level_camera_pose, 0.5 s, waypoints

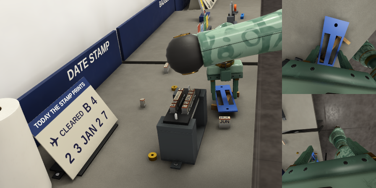R 551 172 1124, 1 100 0, 98 -1 -21, 110. L 219 504 862, 0 100 0, 99 0 -12, 59. Base. Camera 535, -7 47 88, 99 14 0
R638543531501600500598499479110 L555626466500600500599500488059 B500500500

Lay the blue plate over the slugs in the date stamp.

R638543531501600500598499480110 L553618464500600499599500487049
